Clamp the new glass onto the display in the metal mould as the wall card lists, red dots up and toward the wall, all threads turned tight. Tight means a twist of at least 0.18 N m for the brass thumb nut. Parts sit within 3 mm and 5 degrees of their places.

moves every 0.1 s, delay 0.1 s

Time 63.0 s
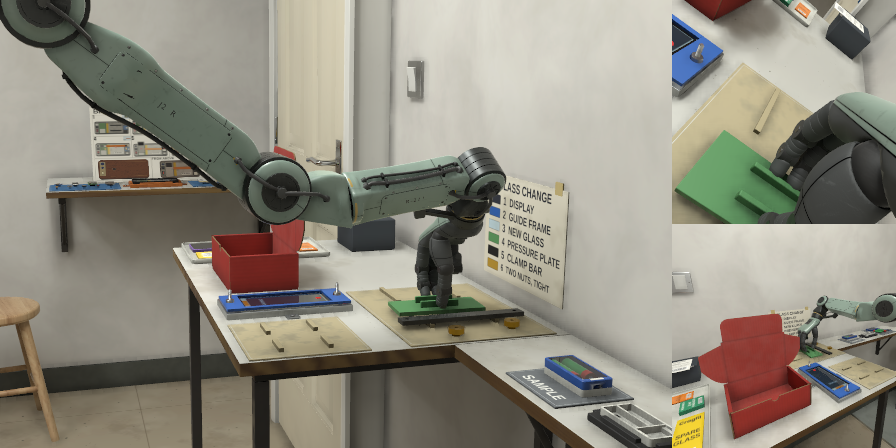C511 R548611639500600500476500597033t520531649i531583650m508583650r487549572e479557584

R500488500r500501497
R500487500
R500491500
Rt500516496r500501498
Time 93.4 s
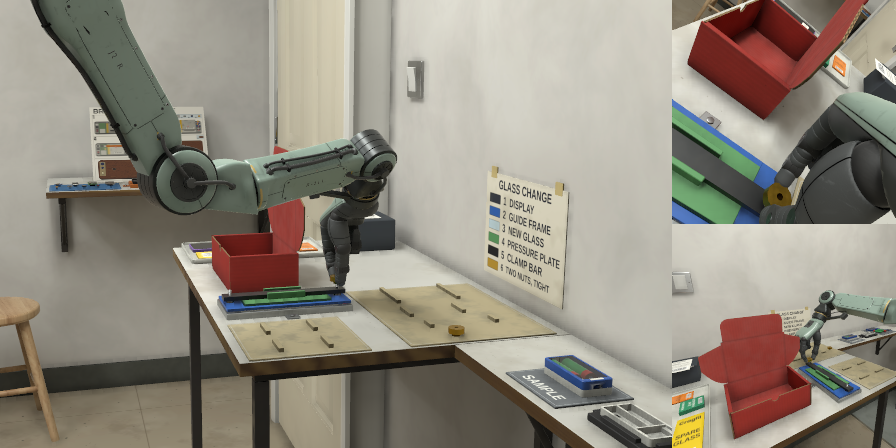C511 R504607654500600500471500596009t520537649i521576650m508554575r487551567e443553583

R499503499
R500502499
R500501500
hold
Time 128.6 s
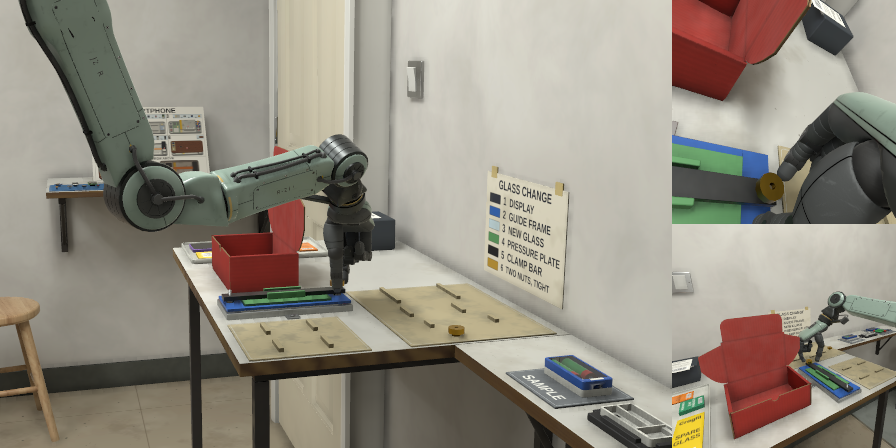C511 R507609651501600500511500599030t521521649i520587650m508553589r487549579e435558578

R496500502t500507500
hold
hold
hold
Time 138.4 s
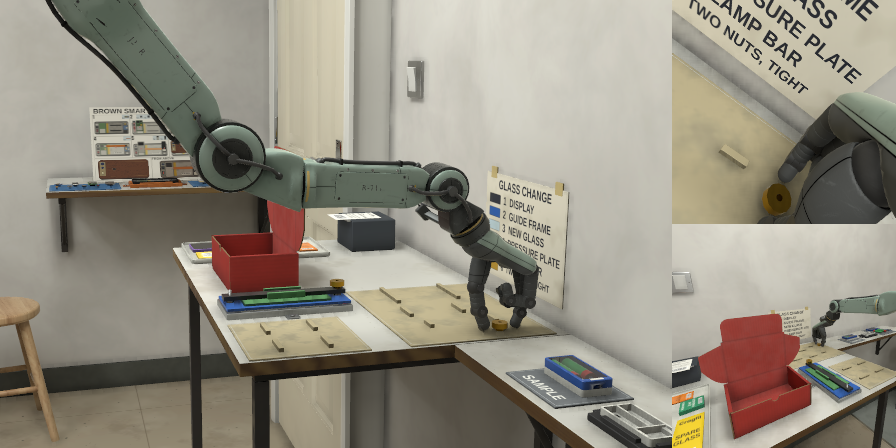C511 R572615613500600500596500529018t520531649i520582650m508552590r487549579e463544576

Rt500510500i500493500
Rt500501500i500494500
Rt500502499i500495499
Rt501506498i502490497m500500497r500500498
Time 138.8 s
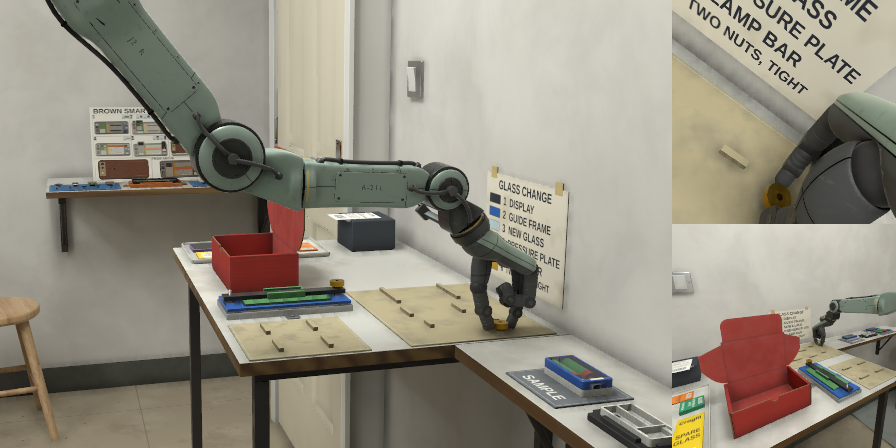C511 R572615613500600500596500529011t519534649i520577651m508552590r487549579e463544576

Rt501513496i502487496m500500496r500500496
hold
Rt501514496i502487496m500500496r500500497
Rm500500496r500500497
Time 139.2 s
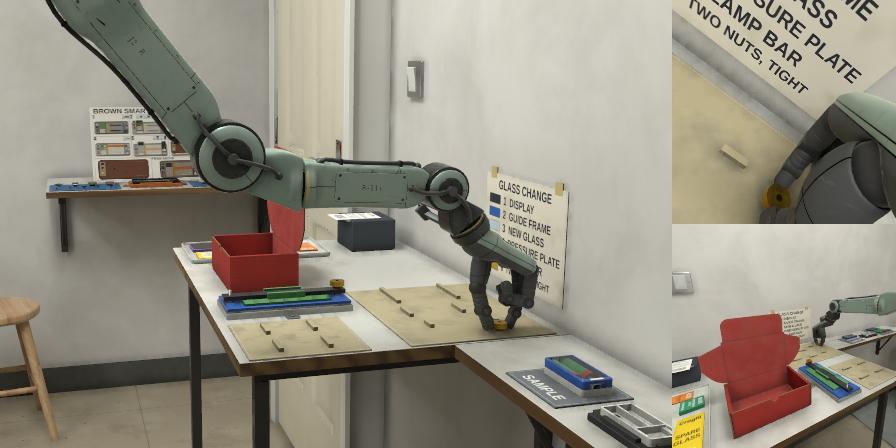C511 R572616613500600500596500529009t520536648i521575650m508553585r487549575e463544576

Rm500500496r500500497
R500499500m500500496r500501497
R500498500t500513497m500500496r500501497
R500495500
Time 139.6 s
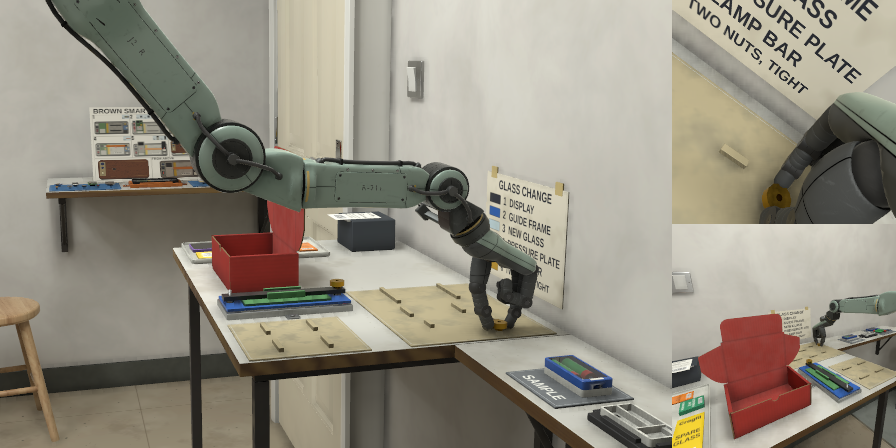C511 R572615613499600500596500529009t520536648i521575650m508553580r487550571e463544576

R500491500m500500497r500501497
R500488500
R500488500m500501498r500501498
R500493500
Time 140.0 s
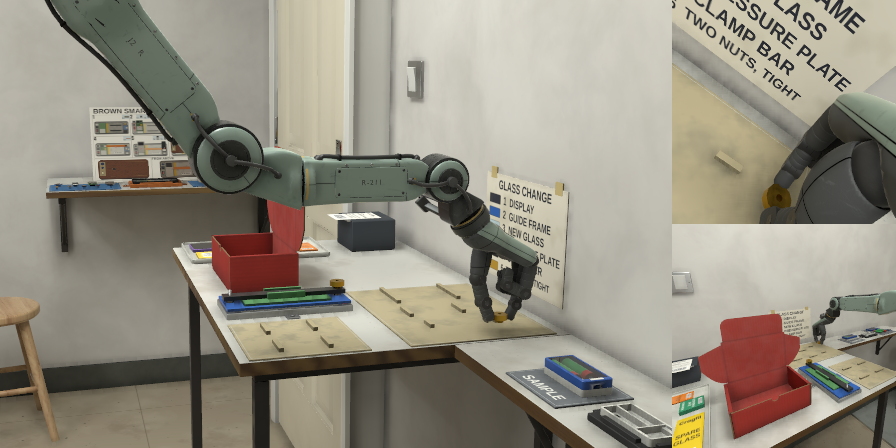C511 R572611613500600500596500529009t520536649i521575650m508553577r487551568e462544576

hold
R500500500
hold
R500498500
R500490500500496500500
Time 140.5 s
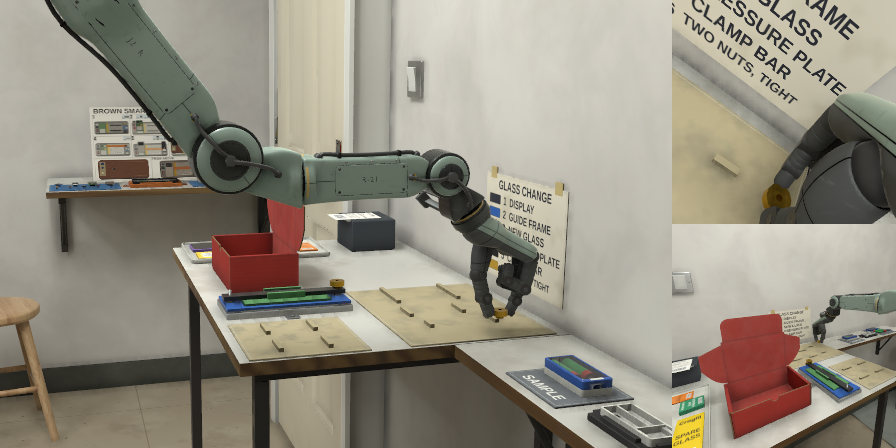C511 R572610613499600500596500529010t520536649i521575650m508554576r487551568e462544576

R497481500499492499500
R486476503500489500500
R473477506500486501500
R462482509500484500500
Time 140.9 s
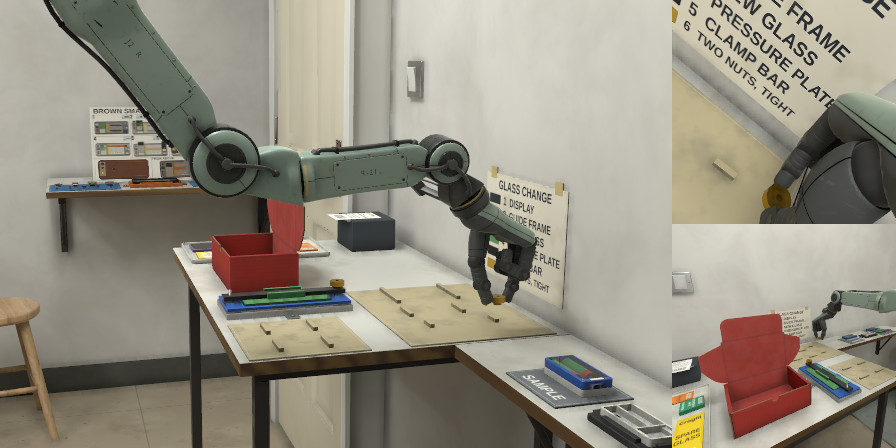C511 R568602614500600500591500542010t520536649i521575650m508554576r487551568e458548574

R453489511500482500500
R449493512500482501500
R449495512500482502500
R450497511500482502500
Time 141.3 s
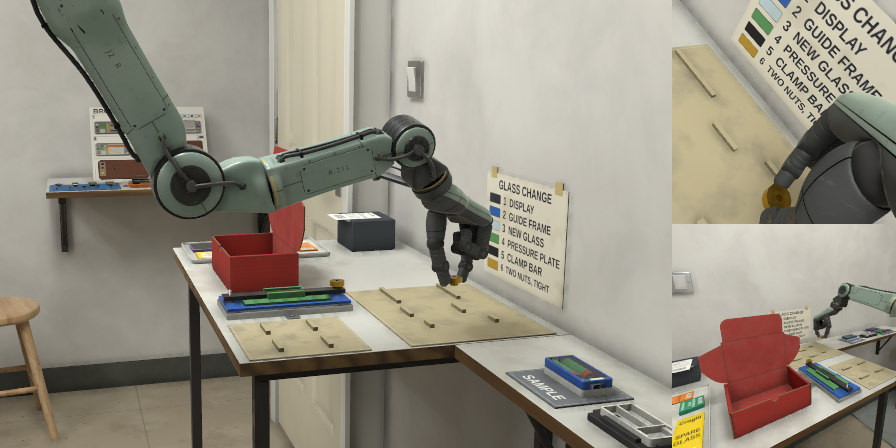C511 R547597619501600499577499564010t520536649i521575650m508554576r487551568e444555571

R450498511501481501500
R449498512501481501500
R449499512500482502500
R449500511500482502500
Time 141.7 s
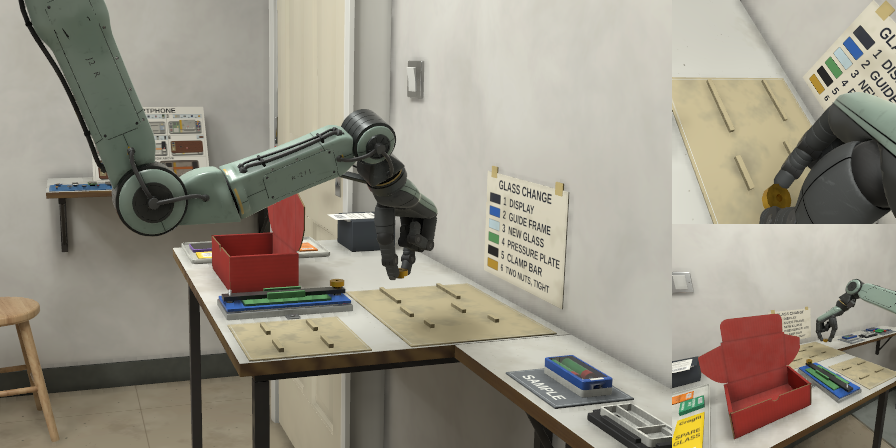C511 R525595624501600500555499583010t520536649i521575650m508554576r487551568e431560569

R449501512500482501500
R449501512500482501500
R449501511500481501500
R449502511500481501500
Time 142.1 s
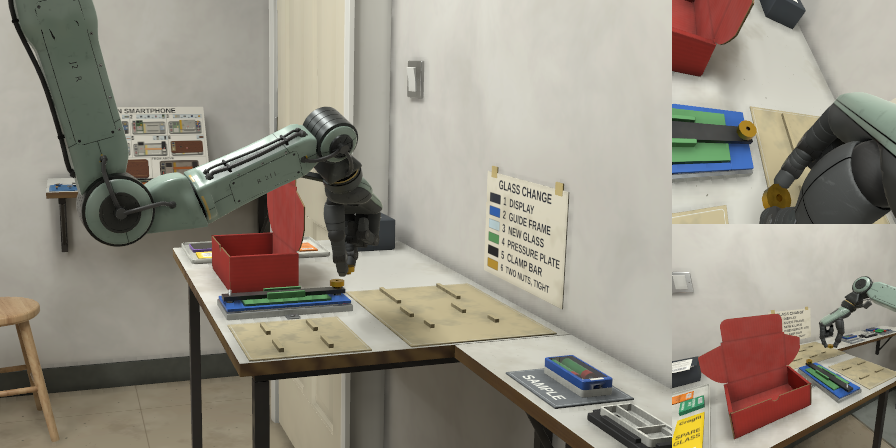C511 R502595629501600500531500595010t520536649i521575650m508554576r487551568e420563566

R449504512500482502500
R449505512500482502500
R449505511500482501500
R450507511500482501500
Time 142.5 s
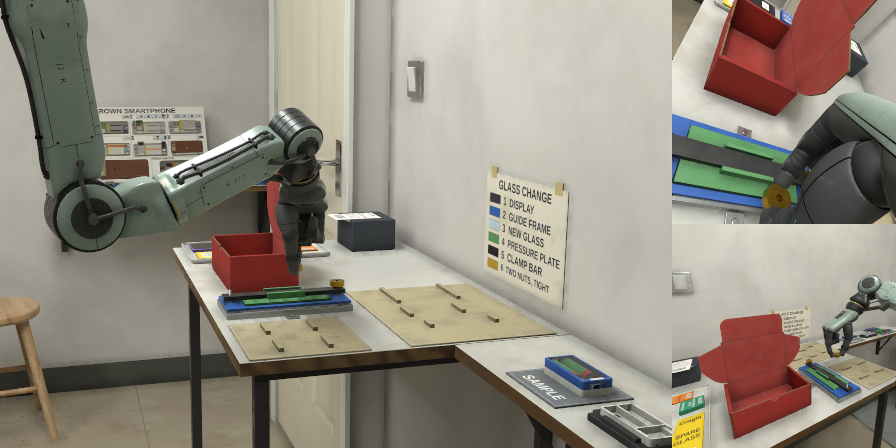C511 R480597634501600500503500600010t520536649i521575650m508554576r487551568e410564563

R451509511500482502500
R458510510500484502500
R467511508501487501500t502514496m500500499r500501499
R480513505501492501500
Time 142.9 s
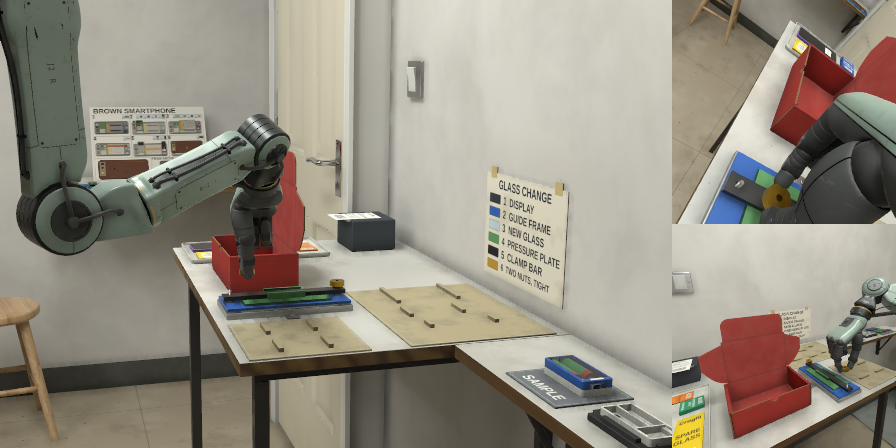C511 R460601638501600499478501597010t520536649i521575650m508554576r487551568e404564560

R490513502500495501500
R496508501
hold
Rt500513496
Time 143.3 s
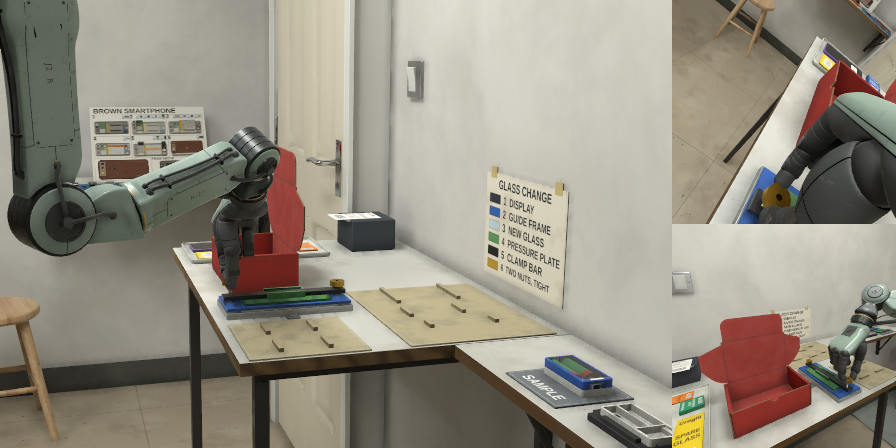C511 R456605639500600500471500596009t521536648i521575650m508554575r487552567e403564559

hold
hold
hold
R500501500
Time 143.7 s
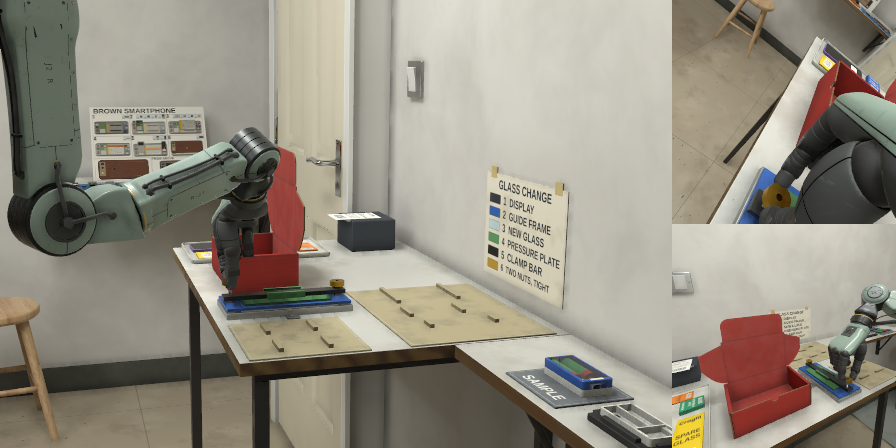C511 R456605639500600500471500596009t520536648i521575650m508554575r487552567e403564559

R500502500
R499503500
R499504500
R500504500
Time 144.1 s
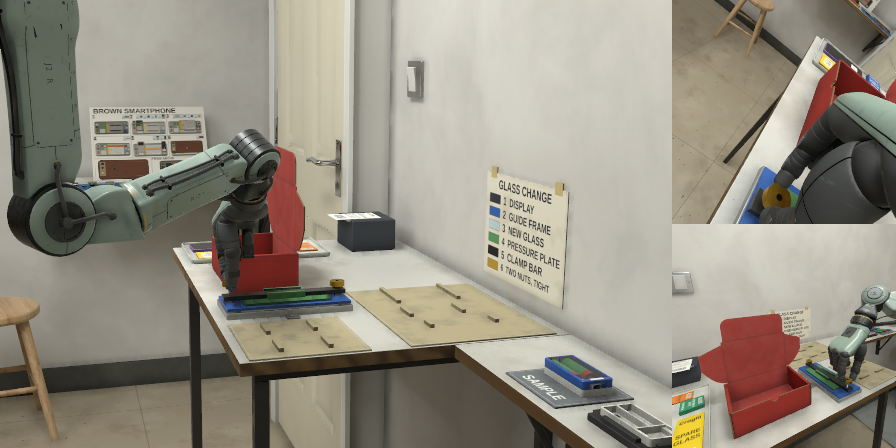C511 R455606639500600500471500596009t520536648i521575650m508554575r487552567e403564559

R500504500
R500504500
hold
hold
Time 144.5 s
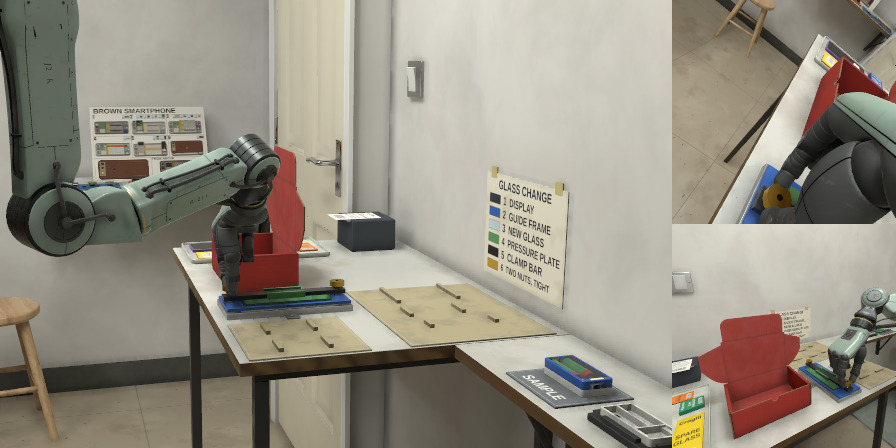C511 R456608640500600500471500596009t520536648i521575650m508554575r487552567e403564559

Rt500510498i501490498
R500501500t500503499i500497499
Rt500499500i501500500
Ri500501500
Rt500499500
Ri499501500
Rt501498500i500502500
hold
Rt500499500
Ri500501500m500499506r500498505
R501500500t499501500m500498509r500498506
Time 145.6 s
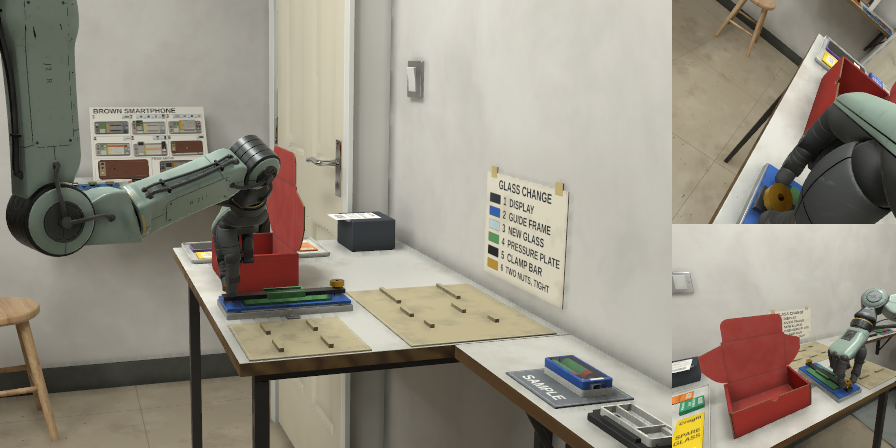C511 R456608639500600500471500596015t520532648i521579651m508554576r487552567e403564559

R505500501m500499506r500499506
R507500503r500499507
R502500506m500500503r500499506
R494500507m500500503r500499505
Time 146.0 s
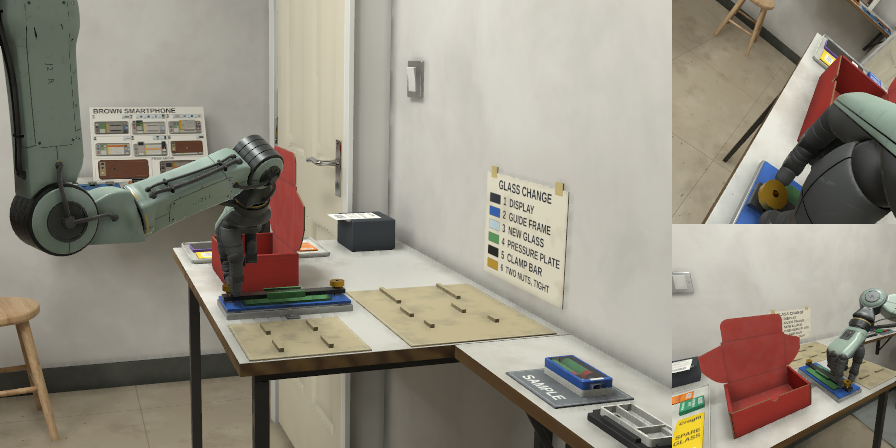C511 R457608640500600500471500596014t519533648i521580651m508552583r487549576e405564560

R486499501
R483500493500499500500t502503500m500500503
R489500488t504506500
R500500487m500500503
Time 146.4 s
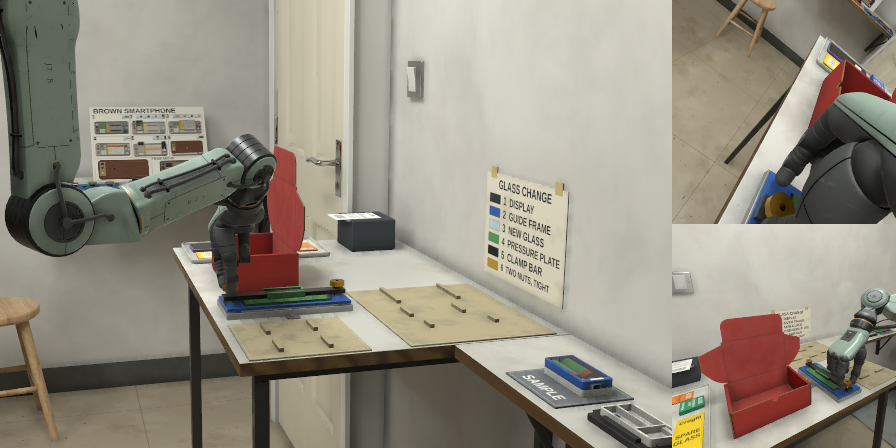C511 R452608640500600500470500596016t519531649i521580651m508552587r487549579e401564557

R512501492t501501500m500501502
R519500500
R518500508t499499500i499499499
R512500513i499495499
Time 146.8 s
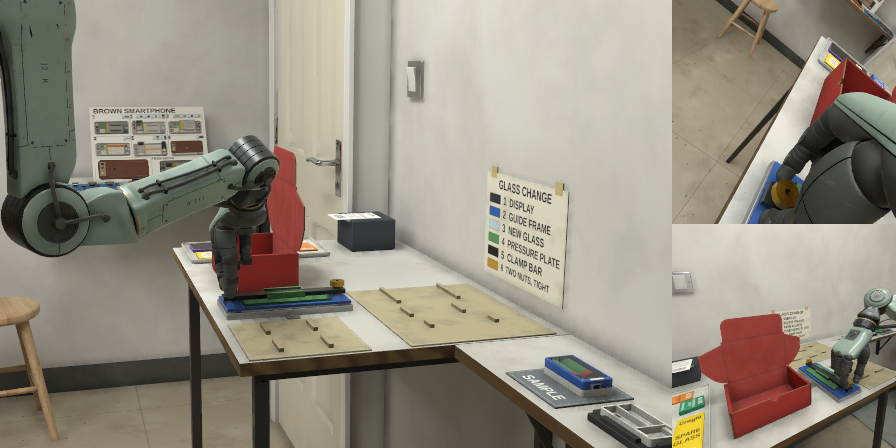C511 R457608638500600500470500595016t520533649i521584651m508553589r487549579e404564560

R499500512i499495499
R487499508500499499500i500499500
R481500499
R482500492
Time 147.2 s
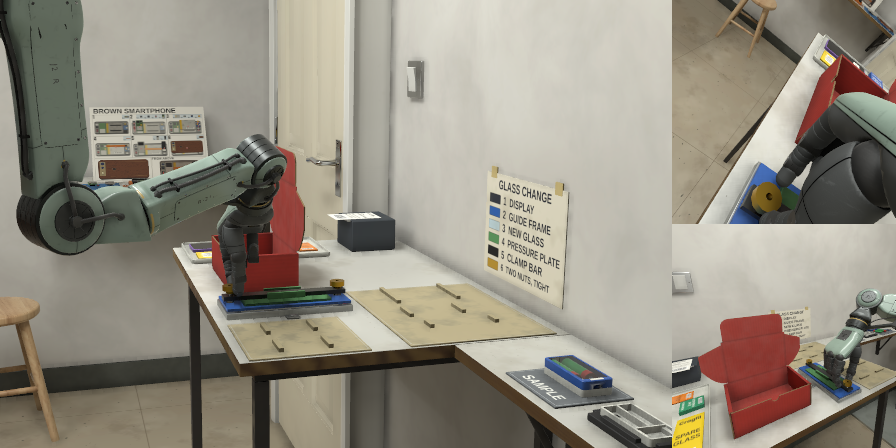C511 R456608642501600499470501595018t516529649i520579650m508553589r487549579e404564560

R490500488t505506499
R501500487
R512500492t501501500
R519500500
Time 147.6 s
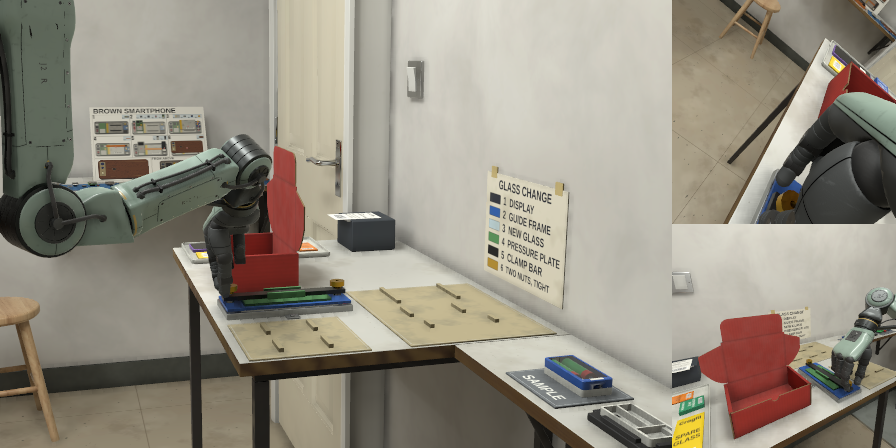C511 R453608637501600500470500595013t520534649i520580650m508553589r487549579e401564558

R517500509t499499500
R511500513499499500500i500494499
R499500512i500495499
R488499508i500499500
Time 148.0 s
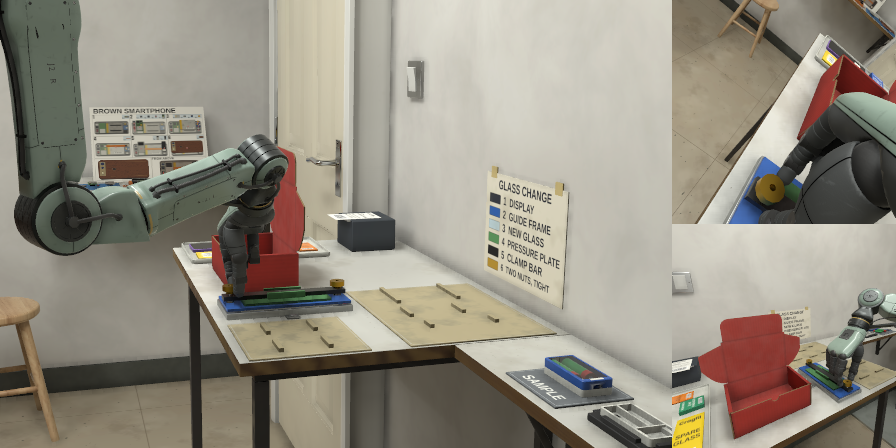C511 R459608641500600499468501595014t519533649i520580650m508553589r487549579e406564562

R482500499
R482500491
R489500488t505506500
R500500488
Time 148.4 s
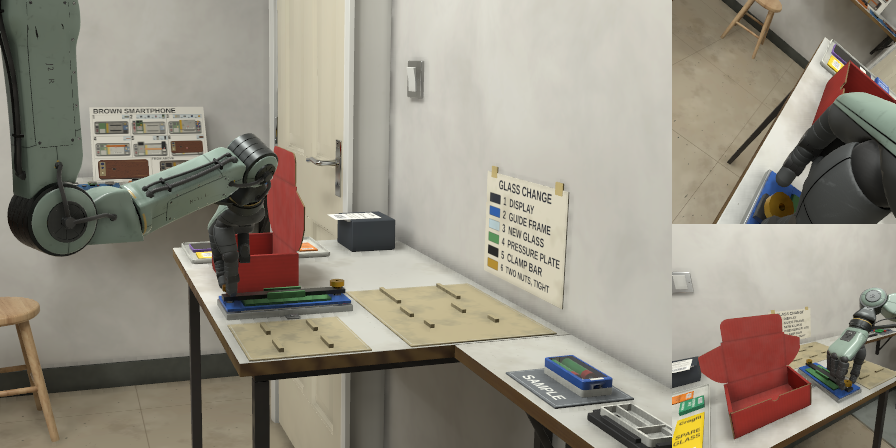C511 R452608639501600499468501595016t518531649i520579650m508553589r487549579e401564558

R512501492t501501500
R519500499
R517500508500499500500t499499500
R512500513
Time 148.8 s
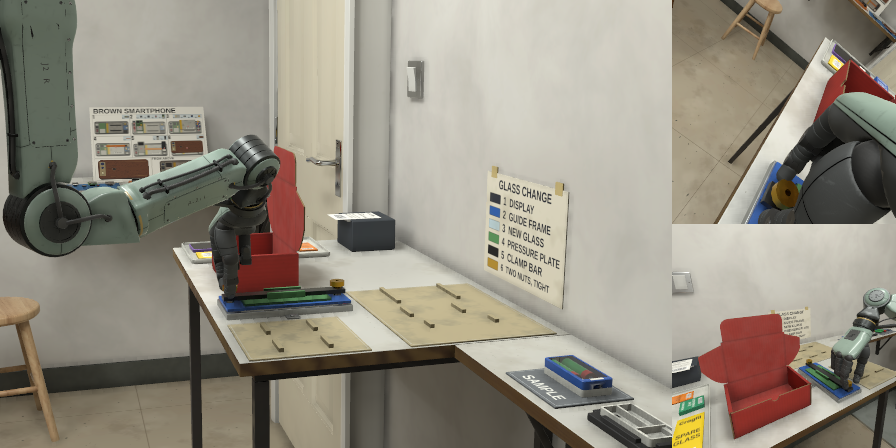C511 R457608638500600500468500595016t520533649i520584651m508553589r487549579e405564560

R499500512i500495499
R488499508i500498499
R482500499i500500499
R482500492i500501500
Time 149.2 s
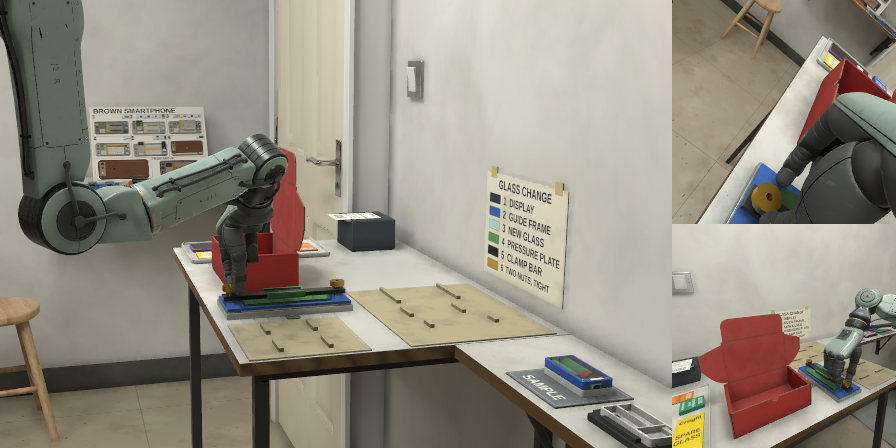C511 R456608642501600499467501595018t516529649i521578650m508553589r487549579e404564560

R489500488t504505499
R501500487t503506499
R512500493t501502499
R518500500500499501500t499500500
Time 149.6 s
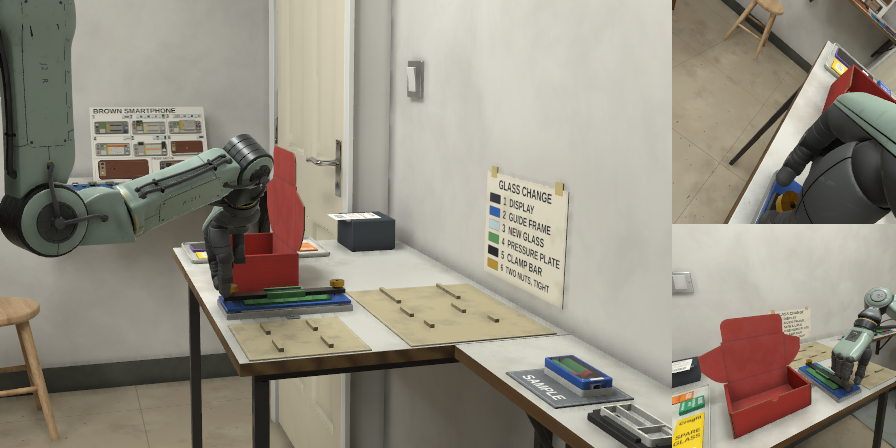C511 R453608637501600500468501595013t520534648i521580650m508553589r487549579e402564558

R517500508t499499500
R512500513i500495499
R499500512i500495499
R488500508i499499500
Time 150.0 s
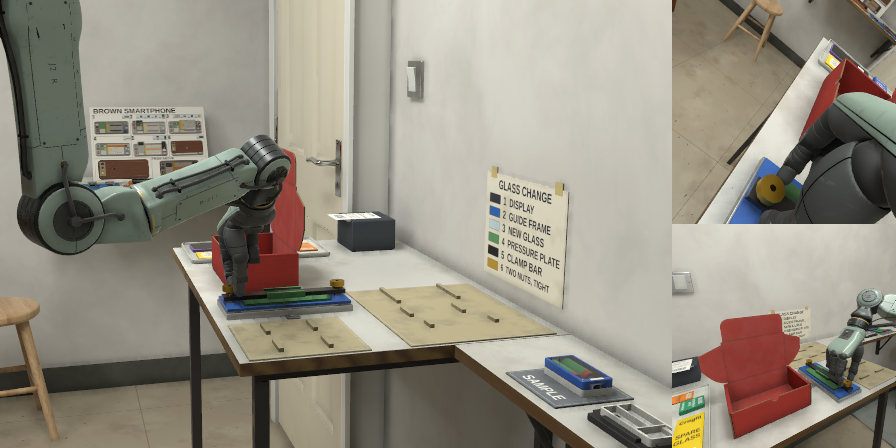C511 R459608641500600500467500594014t519533648i521580650m508553589r487549579e407564562

R482500499500500499500
R481500491t503503500i500501500
R489500488t505505500
R501500488500499500500t504505500
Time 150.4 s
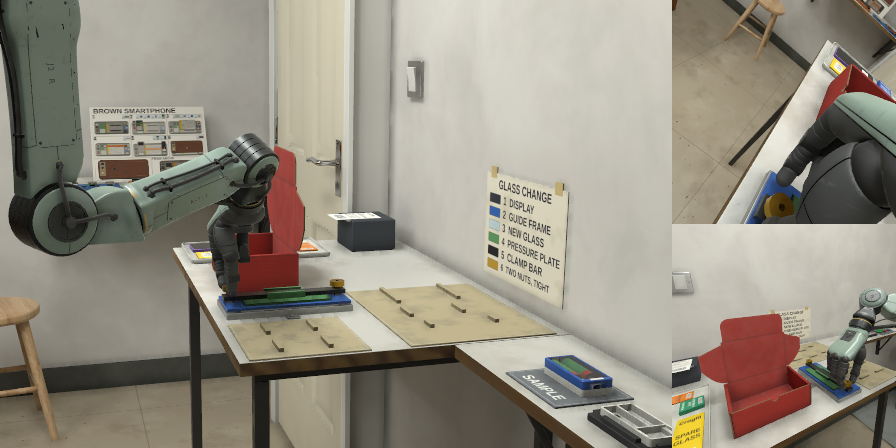C511 R452608639501600499467501594016t518531649i520580650m508553589r487549579e402564558

R513500493t501501500
R519500500
R517500508t499499500
R511500513500500500500i500495500
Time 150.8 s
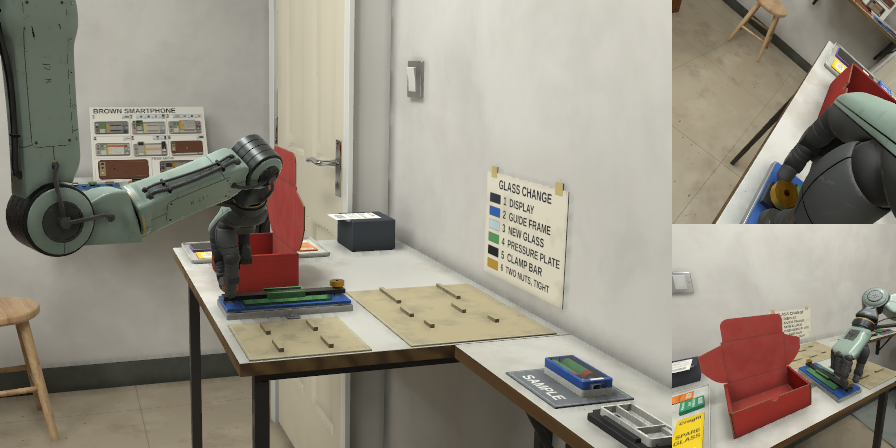C511 R457608638500600500465500594016t520533649i520584650m508553589r487549579e405564561

R498500512i500495500
R487500508i500498500
R482500499
R482500491i500501500
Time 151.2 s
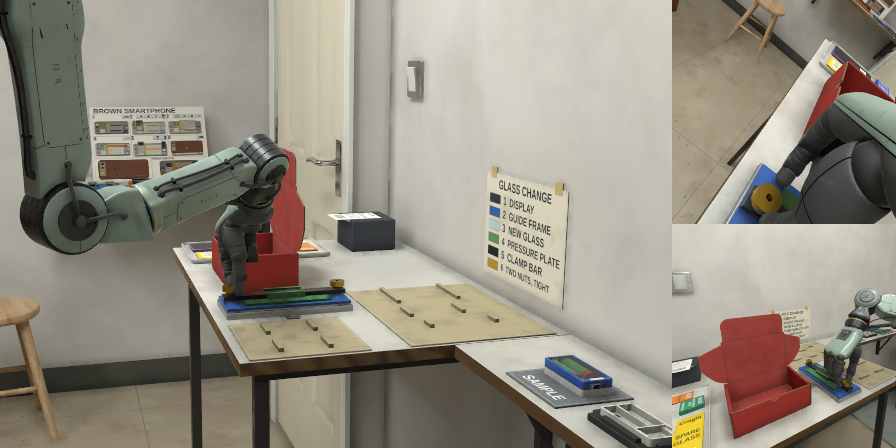C511 R456608642501600499465501594018t516528649i521579650m508553589r487549579e405564560

R490500487t504506499
R501500487500499500500t503506499
R512500493t501502500
R519500501t499500500
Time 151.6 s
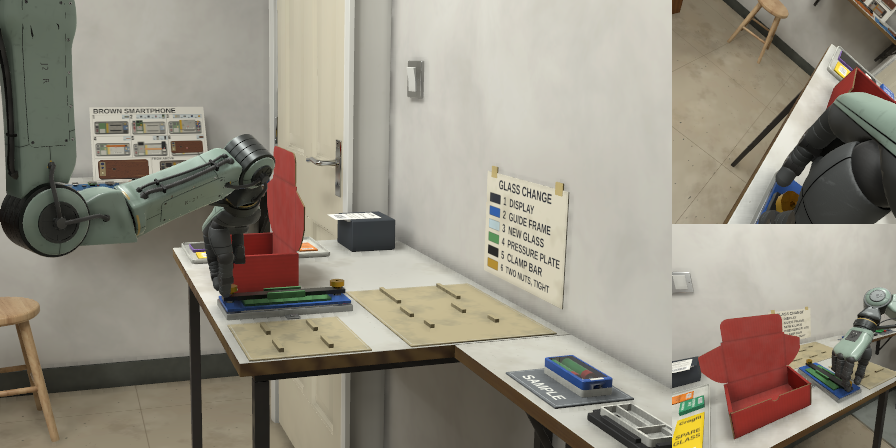C511 R453608637501600500465501594013t520534648i521579650m508553589r487549579e402564558

R517500509t499499500
R511501514i499495499
R499500512i500495499
R487500507i500498499
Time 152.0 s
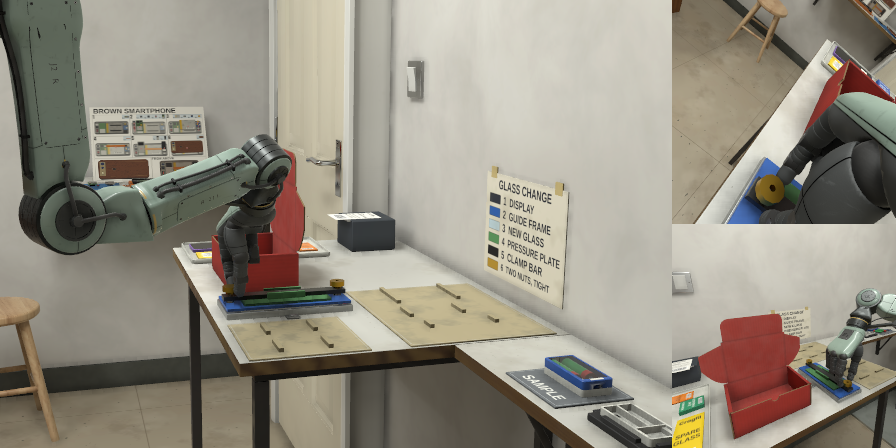C511 R459608641500600499464501593014t519533648i520580650m508553589r487549579e407564562

R482499499500499500500i500500499
R482500491t503503500i500501500
R490500487t505506500
R501500487
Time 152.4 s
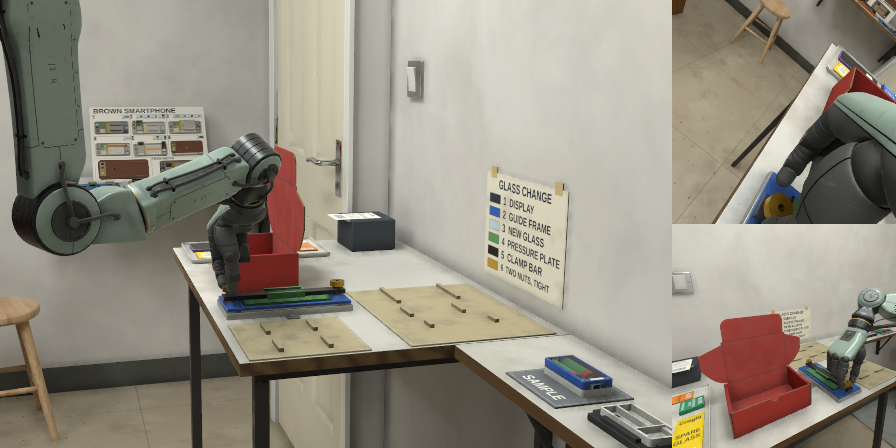C511 R452608639500600499464501593016t519531649i520579650m508553589r487549579e403564558

R512500493t501501500
R518501501t499500500
R517500510t499499500
R512500513i499495500
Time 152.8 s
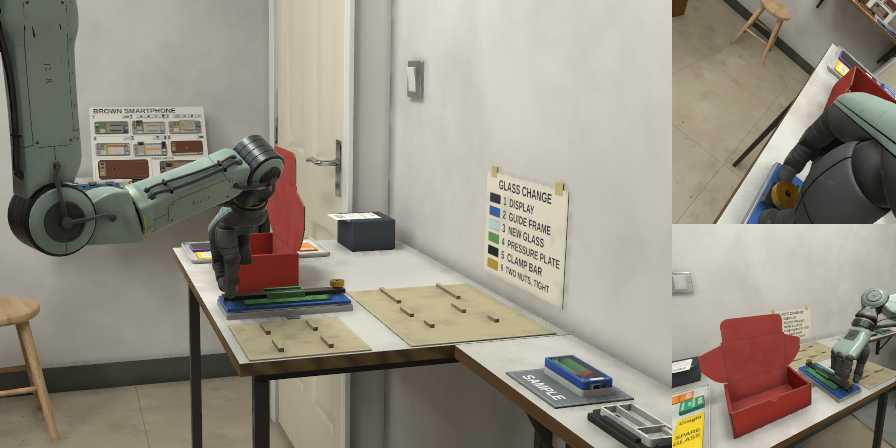C511 R457608638500600500463500593016t520533649i520584651m508553589r487549579e406564561

R506500509i500495500
Ri500499500
hold
hold
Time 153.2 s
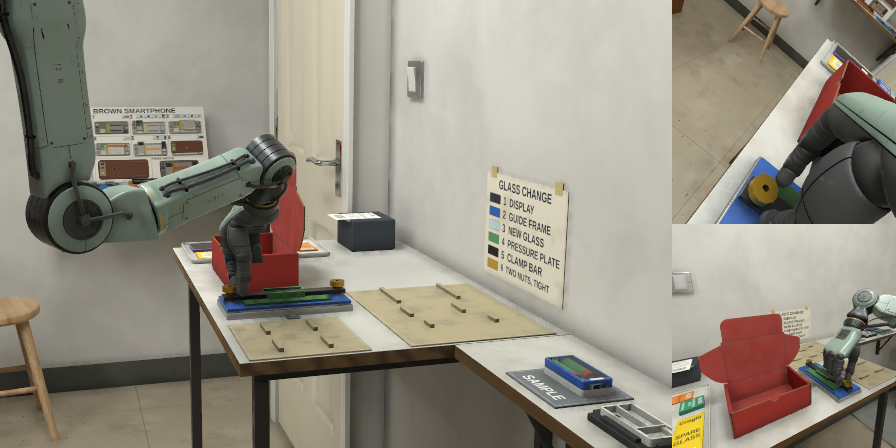C511 R459608641500600499464501593014t520533649i520579650m508553589r487549579e408564563

R493500503
R486500505
R482500499
R482500491
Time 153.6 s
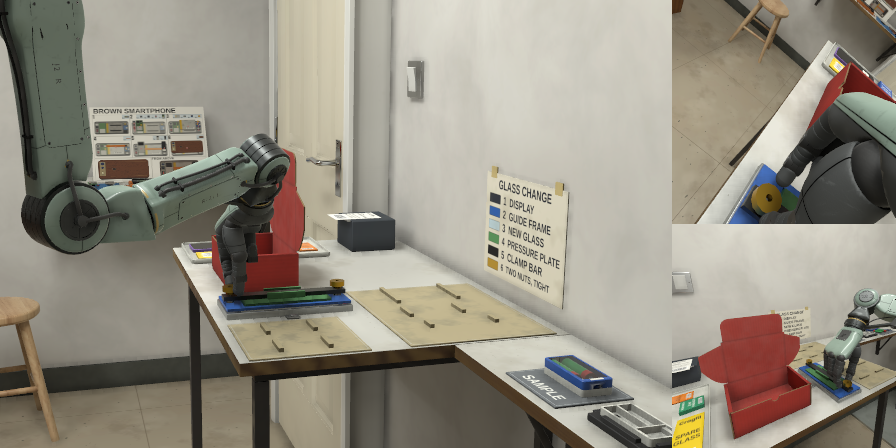C511 R456608642501600499464501593019t516528649i520579650m508553589r487549579e405564561

R490500487501499500500t505506499
R501500487t504506499
R512500493t501502500
R519501501t499500500
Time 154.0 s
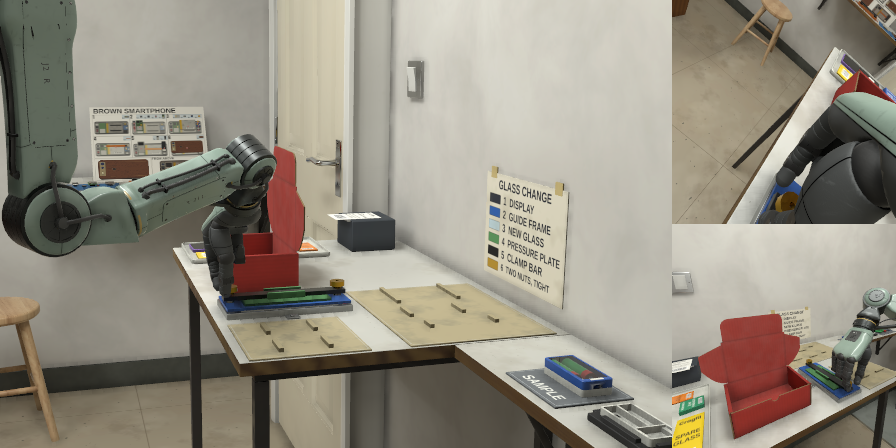C511 R453608637501600500463500593013t521534649i520579650m508553589r487549579e403564559

R517501510
R510501514499500500500t499499500i500495499
R498500512i500496499
R488499506i500499500
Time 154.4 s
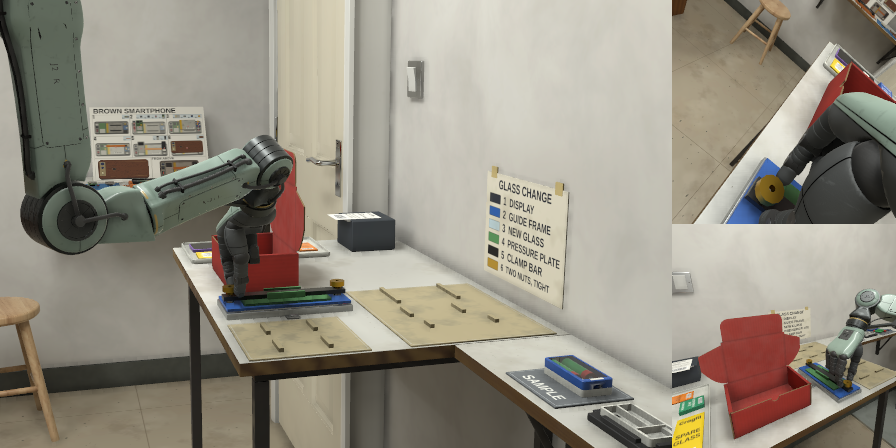C511 R459608641500600499462501593014t520533649i520580650m508553589r487549579e408564563

R482499498
R482500491
R490500487t505506499
R501500487t503506499
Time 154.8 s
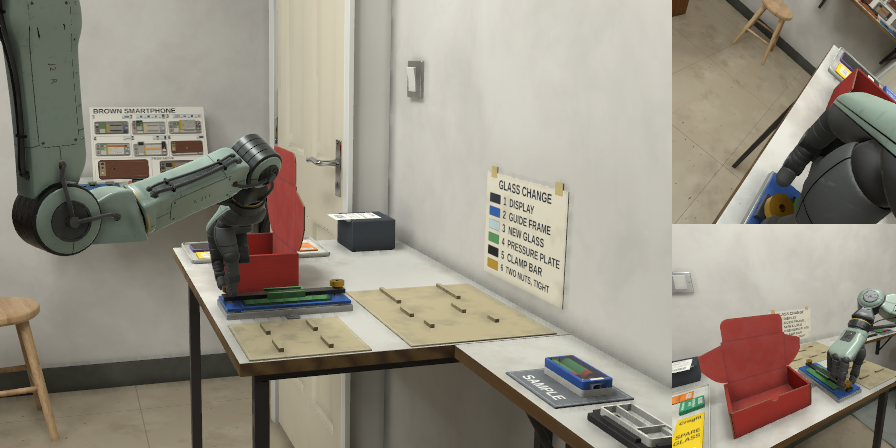C511 R452608639501600499463501593016t518531649i520580650m508553589r487549579e403564559

R512500493500499500500t501502500
R519500501t499500500
R517500510t499499500
R510501514
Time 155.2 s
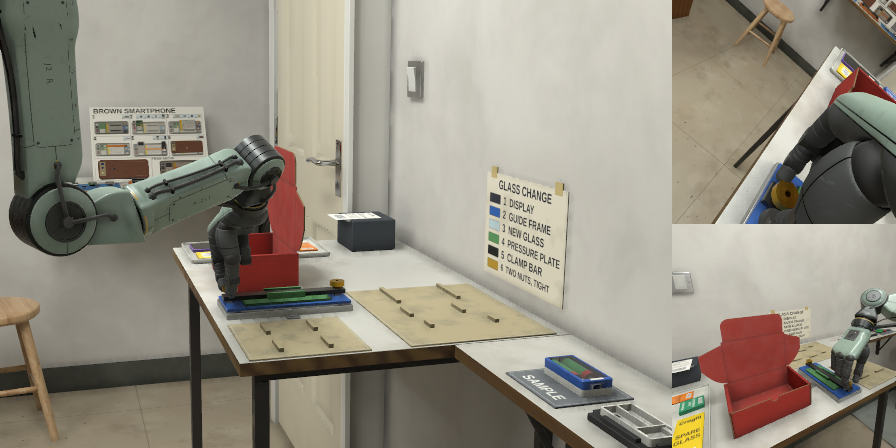C511 R457608638501600500461500592015t520534649i520584651m508553589r487549579e407564562

R498500512i500496499
R488500507500500500500
R482500498i499500500
R482500490i500501500
